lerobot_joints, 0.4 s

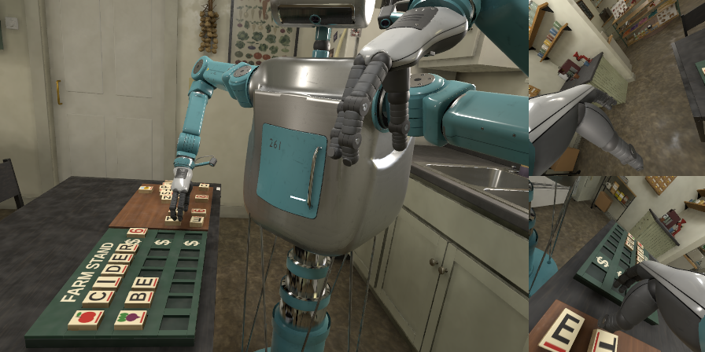R joints 59 107 -117 131 29 -2 17, 199 -359 823, 0 0 -100, 73 68 0, 60, tips 15 9 125, 21 84 125, 4 84 125. L joints 67 73 -17 131 83 -106 46, 387 339 1183, 0 0 -100, -100 0 0, 96, tips 15 12 123, 21 -106 124, 4 -106 125. Torso joints 320. Base. Camera 709 509 1234, -68 -69 -27, -73 68 9
{"right_j1.pos": 59.1, "right_j2.pos": 107.1, "right_j3.pos": -116.9, "right_j4.pos": 131.2, "right_j5.pos": 28.6, "right_j6.pos": -1.6, "right_j7.pos": 16.7, "right_grip.pos": 63, "right_thumb_x.pos": 15.3, "right_thumb_y.pos": 8.9, "right_thumb_z.pos": 124.5, "right_index_x.pos": 21.2, "right_index_y.pos": 84.1, "right_index_z.pos": 125.3, "right_middle_x.pos": 4.0, "right_middle_y.pos": 83.9, "right_middle_z.pos": 125.4, "left_j1.pos": 67.4, "left_j2.pos": 73.0, "left_j3.pos": -17.2, "left_j4.pos": 130.6, "left_j5.pos": 82.8, "left_j6.pos": -105.6, "left_j7.pos": 45.6, "left_grip.pos": 100, "left_thumb_x.pos": 15.2, "left_thumb_y.pos": 12.0, "left_thumb_z.pos": 123.1, "left_index_x.pos": 21.2, "left_index_y.pos": -105.7, "left_index_z.pos": 124.2, "left_middle_x.pos": 4.1, "left_middle_y.pos": -106.2, "left_middle_z.pos": 125.3, "t1.pos": 319.5, "forward.pos": 0.0, "left.pos": 0.0, "turn_left.pos": 0.0}

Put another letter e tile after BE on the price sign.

{"right_j1.pos": 58.0, "right_j2.pos": 109.1, "right_j3.pos": -126.9, "right_j4.pos": 125.5, "right_j5.pos": 23.6, "right_j6.pos": 9.3, "right_j7.pos": 9.3, "right_grip.pos": 63, "right_thumb_x.pos": 15.3, "right_thumb_y.pos": 8.3, "right_thumb_z.pos": 124.5, "right_index_x.pos": 21.2, "right_index_y.pos": 83.5, "right_index_z.pos": 125.3, "right_middle_x.pos": 4.0, "right_middle_y.pos": 84.1, "right_middle_z.pos": 125.5, "left_j1.pos": 67.4, "left_j2.pos": 73.0, "left_j3.pos": -17.3, "left_j4.pos": 130.5, "left_j5.pos": 82.7, "left_j6.pos": -105.6, "left_j7.pos": 45.6, "left_grip.pos": 100, "left_thumb_x.pos": 15.2, "left_thumb_y.pos": 12.0, "left_thumb_z.pos": 123.1, "left_index_x.pos": 21.2, "left_index_y.pos": -105.7, "left_index_z.pos": 124.2, "left_middle_x.pos": 4.1, "left_middle_y.pos": -106.2, "left_middle_z.pos": 125.3, "t1.pos": 319.6, "forward.pos": 0.0, "left.pos": -0.2, "turn_left.pos": 0.0}
